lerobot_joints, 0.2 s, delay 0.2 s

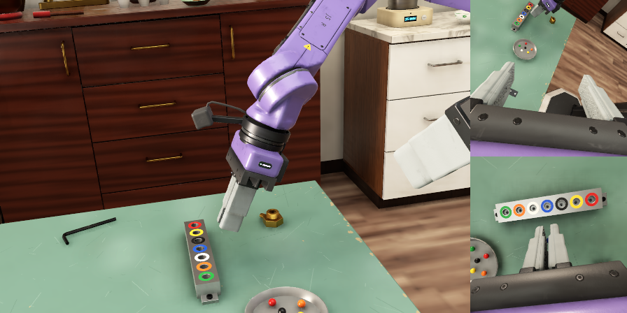R joints 114 44 50 99 67 57 40, 602 -229 64, 41 2 -91, 4 -100 0, 8. L joints 120 65 75 108 122 72 -54, 479 136 305, 7 -77 -63, -94 -26 21, 94. Torso joints 699. Camera 690 434 431, -14 -92 -37, -98 18 -7
{"right_j1.pos": 113.8, "right_j2.pos": 44.3, "right_j3.pos": 49.6, "right_j4.pos": 99.1, "right_j5.pos": 67.0, "right_j6.pos": 57.4, "right_j7.pos": 40.5, "right_grip.pos": 9, "left_j1.pos": 120.0, "left_j2.pos": 65.4, "left_j3.pos": 75.1, "left_j4.pos": 108.1, "left_j5.pos": 122.3, "left_j6.pos": 72.3, "left_j7.pos": -54.0, "left_grip.pos": 100, "t1.pos": 699.1}

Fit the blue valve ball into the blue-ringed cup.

{"right_j1.pos": 108.2, "right_j2.pos": 38.4, "right_j3.pos": 52.2, "right_j4.pos": 86.6, "right_j5.pos": 71.4, "right_j6.pos": 54.6, "right_j7.pos": 35.7, "right_grip.pos": 0, "left_j1.pos": 120.0, "left_j2.pos": 65.3, "left_j3.pos": 75.1, "left_j4.pos": 108.1, "left_j5.pos": 122.3, "left_j6.pos": 72.3, "left_j7.pos": -54.0, "left_grip.pos": 100, "t1.pos": 699.1}
